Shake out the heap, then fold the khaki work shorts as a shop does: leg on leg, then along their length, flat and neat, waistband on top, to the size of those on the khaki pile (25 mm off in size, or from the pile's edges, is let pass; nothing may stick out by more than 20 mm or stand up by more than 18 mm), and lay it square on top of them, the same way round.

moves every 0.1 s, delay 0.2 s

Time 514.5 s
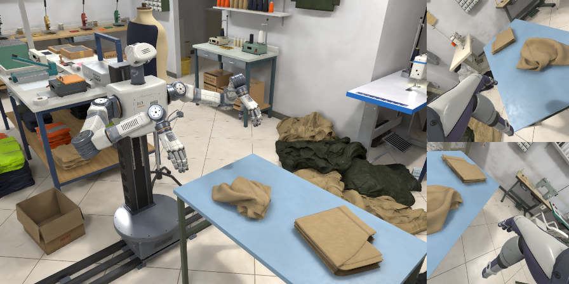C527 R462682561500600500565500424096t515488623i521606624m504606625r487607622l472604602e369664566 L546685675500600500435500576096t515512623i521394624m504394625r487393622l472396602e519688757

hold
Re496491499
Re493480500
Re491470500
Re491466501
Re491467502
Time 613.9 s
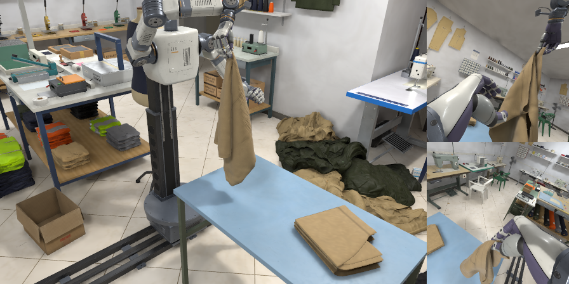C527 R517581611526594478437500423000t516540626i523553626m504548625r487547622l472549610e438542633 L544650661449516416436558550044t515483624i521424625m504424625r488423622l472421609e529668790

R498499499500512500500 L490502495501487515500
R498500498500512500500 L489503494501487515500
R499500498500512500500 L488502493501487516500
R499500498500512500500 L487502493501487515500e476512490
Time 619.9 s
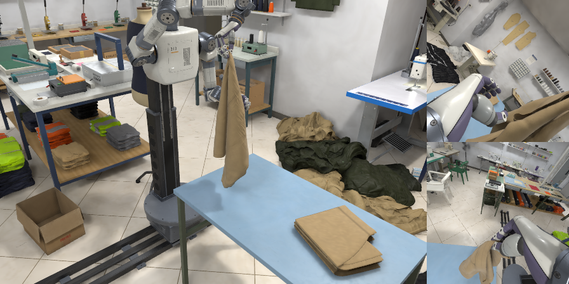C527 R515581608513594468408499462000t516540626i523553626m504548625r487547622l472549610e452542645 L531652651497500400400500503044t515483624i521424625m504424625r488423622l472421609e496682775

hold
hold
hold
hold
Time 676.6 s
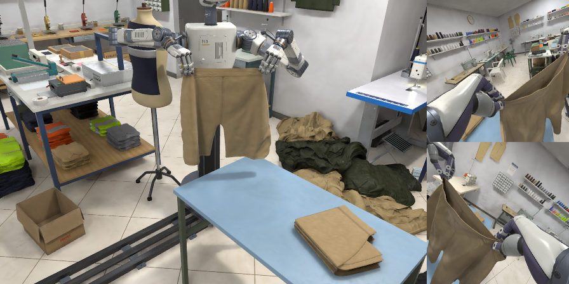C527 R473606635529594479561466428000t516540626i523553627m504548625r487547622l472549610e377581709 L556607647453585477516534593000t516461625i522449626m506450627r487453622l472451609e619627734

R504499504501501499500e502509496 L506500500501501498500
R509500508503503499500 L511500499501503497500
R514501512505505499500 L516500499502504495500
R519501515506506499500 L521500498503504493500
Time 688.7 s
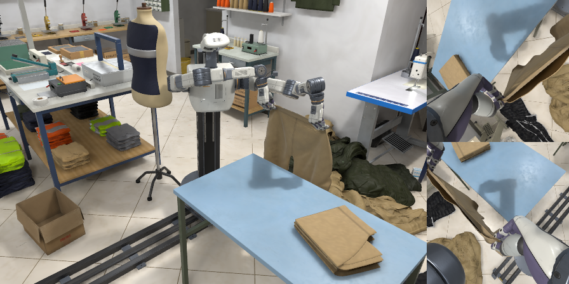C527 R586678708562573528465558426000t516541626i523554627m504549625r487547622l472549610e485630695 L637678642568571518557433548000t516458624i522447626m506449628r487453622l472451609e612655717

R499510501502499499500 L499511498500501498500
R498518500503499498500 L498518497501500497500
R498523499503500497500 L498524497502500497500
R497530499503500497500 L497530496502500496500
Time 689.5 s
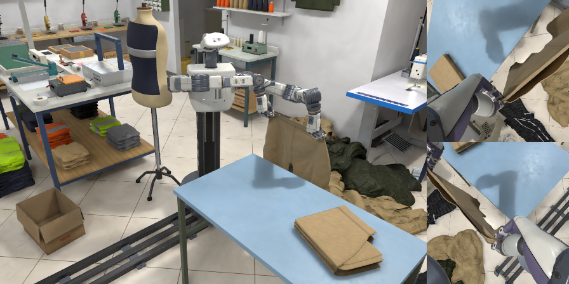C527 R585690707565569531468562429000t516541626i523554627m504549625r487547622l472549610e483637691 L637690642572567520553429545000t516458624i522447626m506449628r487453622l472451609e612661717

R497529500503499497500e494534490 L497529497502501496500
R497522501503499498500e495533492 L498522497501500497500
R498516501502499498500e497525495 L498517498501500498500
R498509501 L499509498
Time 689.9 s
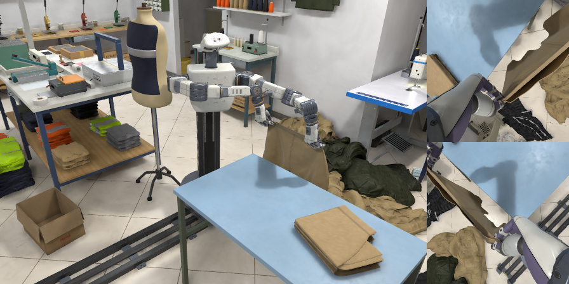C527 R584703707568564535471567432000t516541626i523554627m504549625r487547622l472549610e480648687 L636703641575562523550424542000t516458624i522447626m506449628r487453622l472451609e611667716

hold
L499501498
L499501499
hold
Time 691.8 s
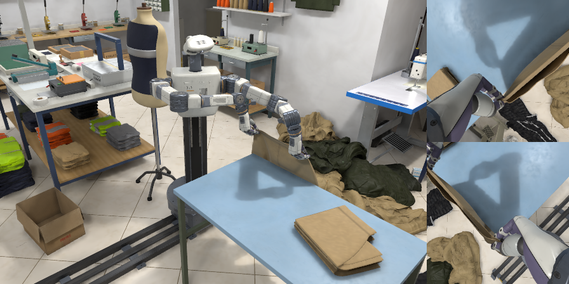C527 R558707684569563536472568433000t516541626i523554627m504549625r487547622l472549610e455654666 L610707619576561524549423541000t516458624i522447626m506449628r487453622l472451609e587669696

B535444500
B532449500
R500500502 B529454500
B524461500
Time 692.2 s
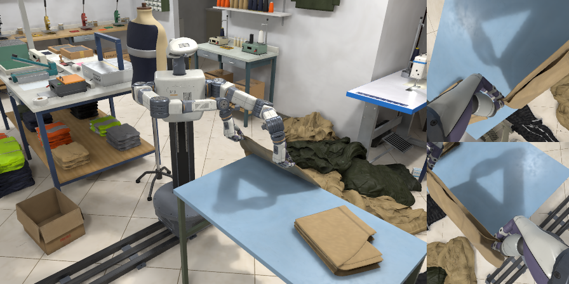C527 R536706666569563536472569433000t516541626i523554627m504549625r487547622l472549610e434654647 L588707600576561524549423541000t516458624i522447626m506449628r487453622l472451609e565669678

B519469500
B513479500
B507488500
hold
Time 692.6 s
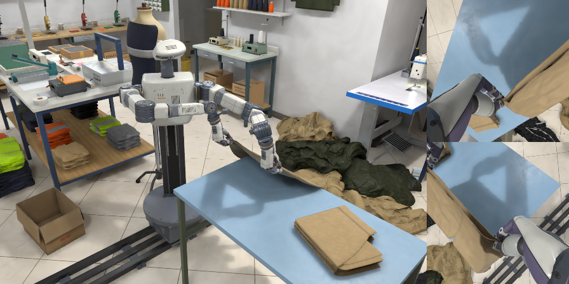C527 R522706654569563536473569433000t516541626i523554627m504549625r487547622l472549610e418654634 L574706589576561524549423541000t516458624i522447626m506449628r487453622l472451609e550669665

hold
hold
hold
hold
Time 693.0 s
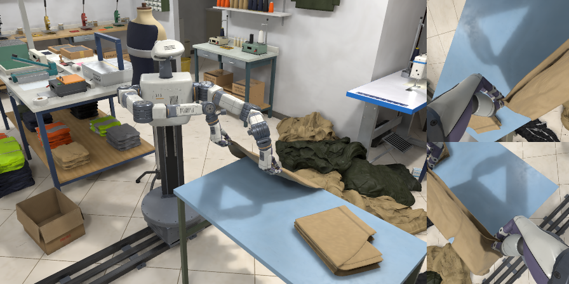C527 R521706653569563536473569433000t516541626i523554627m504549625r487547622l472549610e416654632 L573706588576561524549423541000t516458624i522447626m506449628r487453622l472451609e547669663

R499499500500500500500 L499500500500500500500
hold
hold
hold
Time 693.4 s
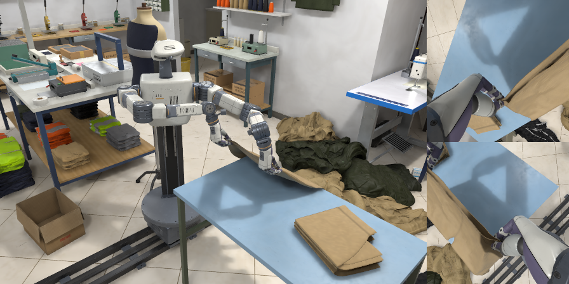C527 R521706653569563536472568433000t516541626i523554627m504549625r487547622l472549610e416654632 L573706588576561524549423541000t516458624i522447626m506449628r487453622l472451609e547669663

L499500498
hold
hold
hold
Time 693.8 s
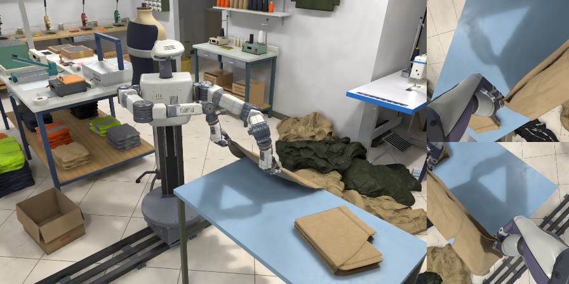C527 R521706653569563535472568433000t516541626i523554627m504549625r487547622l472549610e416654632 L573706588575561524549423541000t516458624i522447626m506449628r487453622l472451609e547669663

hold
hold
hold
hold
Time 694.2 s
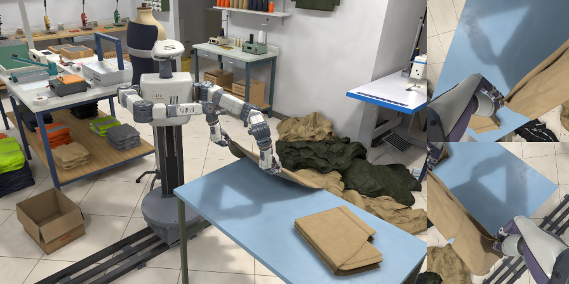C527 R521706653569563535472568433000t516541626i523554627m504549625r487547622l472549610e416654632 L573706588575561524549423541000t516458624i522447626m506449628r487453622l472451609e547669663

hold
B502498500
B506490500
B513479500
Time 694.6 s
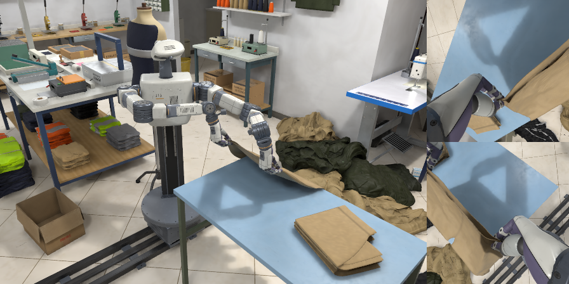C527 R521706653569563535472568433000t516541626i523554627m504549625r487547622l472549610e416654632 L573706588575561524549423541000t516458624i522447626m506449628r487453622l472451609e547669663

B520468500
B526459500
R497500498 B530452501
B533447501
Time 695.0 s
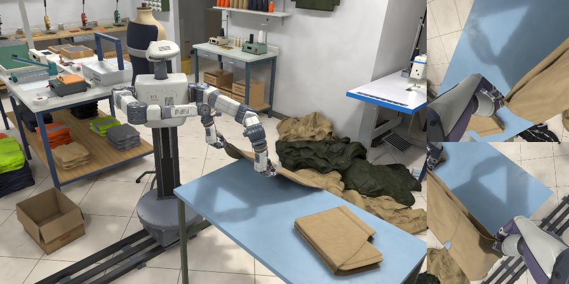C527 R515706648569563535472568432000t516541626i523554627m504549625r487547622l472549610e409654626 L567706583575561524549423541000t516458624i522447626m506449628r487453622l472451609e541669657

B534444501
B535442500
B535444500
B534447500
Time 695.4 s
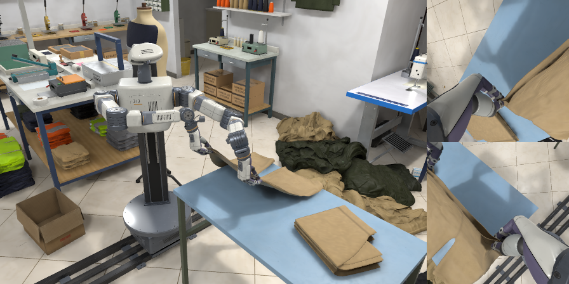C527 R495706631569563535472568432000t516541626i523554627m504549625r487547622l472549610e390654610 L547706566575561524549423541000t516458624i522447626m506449628r487453622l472451609e521669641

B529453501
B524460501
B519469500
B513479500
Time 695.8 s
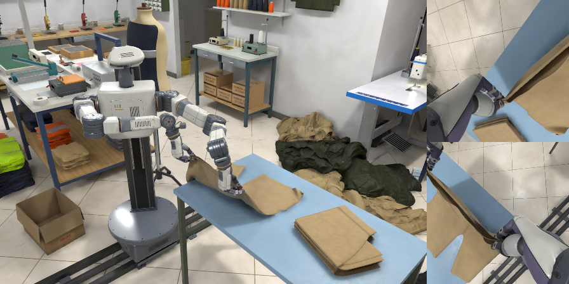C527 R473706612569563536473569433000t516541626i523554627m504549625r487547622l472549610e370654593 L525707547575561525549423541000t516458624i522447626m506449628r487453622l472451609e501669624

B506490500
hold
hold
hold
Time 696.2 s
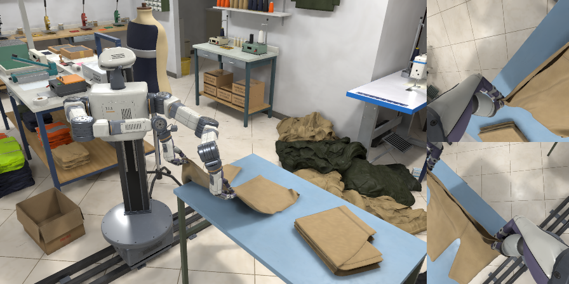C527 R466706606569563536473569433000t516541626i523554627m504549625r487547622l472549610e361654586 L518706541576561525549423541000t516458624i522447626m506449628r487453622l472451609e492669617

hold
hold
hold
hold
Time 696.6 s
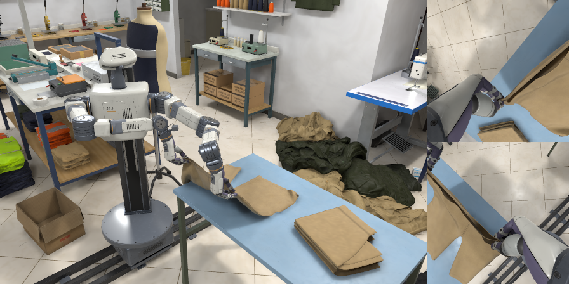C527 R467706607569563536472568432000t516541626i523554627m504549625r487547622l472549610e361654586 L519706542575561524549423541000t516458624i522447626m506449628r487453622l472451609e493669617

R500500500 L500500500500500500500
hold
hold
hold
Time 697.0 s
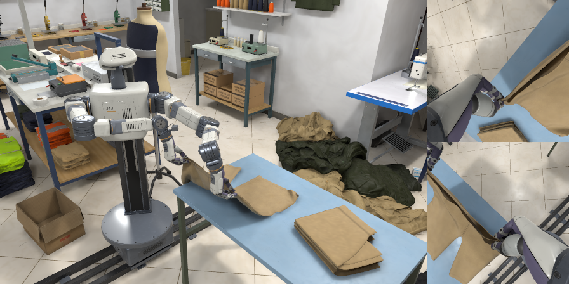C527 R466706607569563536472568432000t516541626i523554627m504549625r487547622l472549610e361654586 L519706542575561525549423541000t516458624i522447626m506449628r487453622l472451609e493669617

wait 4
R498501499 L498502498
R496504497501500500500 L496505496499501500500
R493508494 L493509494
R491511493502501500500e491515495 L491511492498501500500
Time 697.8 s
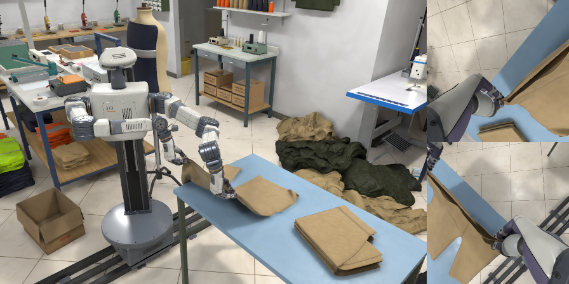C527 R466707607569563536473568432000t516541626i523554627m504549625r487547622l472549610e361654586 L518707542575561525549423541000t516458624i522447626m506449628r487453622l472451609e492669617

R489514491502501500500e488524493 L489514490498501500500
R488517490503501500500 L488516489498502499500
R487519489503500500500 L487519488498502499500
R487521489503500500500 L487520489498502500500
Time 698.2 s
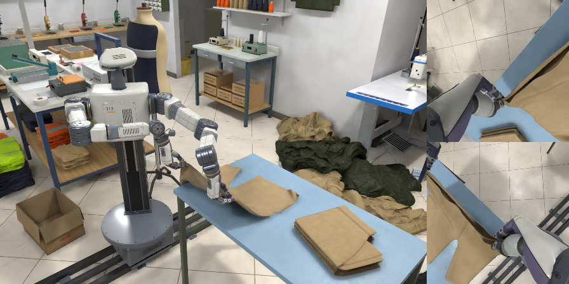C527 R463711604569562537472570434000t516541626i523554627m504549625r487547622l472549610e358659584 L515711539575562522550424542000t516458624i522447626m506449628r487453622l472451609e491671616

R488521490503500500500 L489521490498502500500
R490522491504501500500e488525498 L489521491497503500500
R491523492504501500500e489532500 L491523492
R492524493504500500500 L492523492498502500500
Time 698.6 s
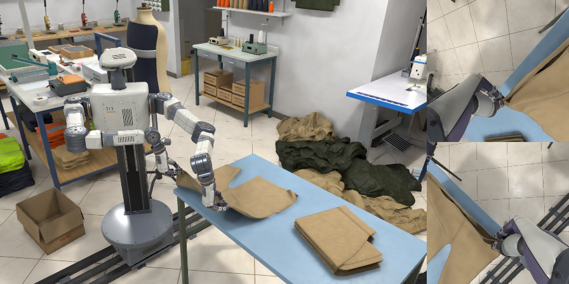C527 R458719600569561539472573437000t516541626i523553627m504549625r487547622l472549610e352666582 L510719535576562519550425543000t516458624i522447626m506449628r487453622l472451609e488675613

R492524493503500500500 L492524493498502500500
R493524493503500501500 L493523493
R494525494504499501500 L494523494498501500500
R494525495504499501500 L495525494
